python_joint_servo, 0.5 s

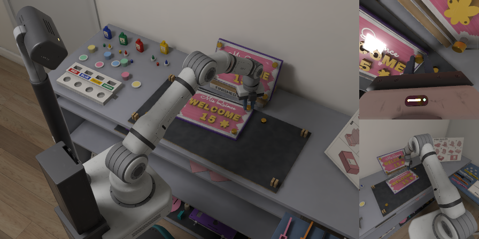R joints -6 58 71 0 51 124, 727 67 52, 0 0 -100, 88 -47 0, 22. Torso joints 532. Base. Camera -318 -828 1487, 40 54 -74, 77 -63 -5
arm.servo_j([-0.100, 1.017, 1.241, -0.001, 0.885, 2.163])
arm.gripper.move(0.022)
torso.move(0.532)
base.move(0.000, 0.000, 0.000)

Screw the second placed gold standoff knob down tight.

arm.servo_j([-0.099, 1.018, 1.238, 0.001, 0.887, 2.916])
arm.gripper.move(0.000)
